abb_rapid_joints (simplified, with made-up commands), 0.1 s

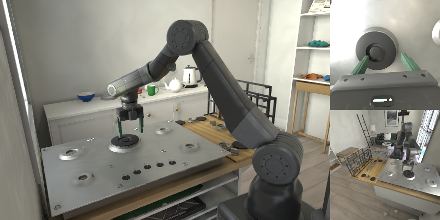R joints -33 47 65 -3 63 29, 618 274 104, 9 1 -100, 10 -100 0, 88. Torso joints 459. Base. Camera -372 528 519, 88 -38 -30, -40 -91 -4
MoveAbsJ [-33.0,47.3,65.0,-2.7,63.1,28.5], v10, fine, tool0;
g_MoveTo 88.3;
Set_torso [459.3];
Set_base [0.0,0.0,0.0];

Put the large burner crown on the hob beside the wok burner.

MoveAbsJ [-29.4,43.7,71.8,-3.3,58.9,25.4], v300, fine, tool0;
Set_base [-0.1,-0.1,0.0];
